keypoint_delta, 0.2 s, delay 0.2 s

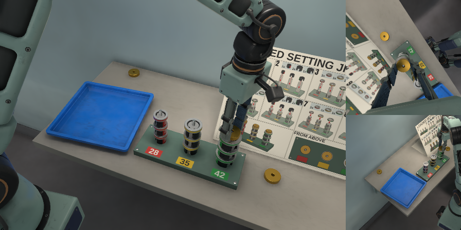R 159 497 470, 0 100 0, -70 0 -71, 42. Base. Camera 653, 2 70 72, 100 -2 0

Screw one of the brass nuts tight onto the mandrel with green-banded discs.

R501501499509500448493501555 B500500500
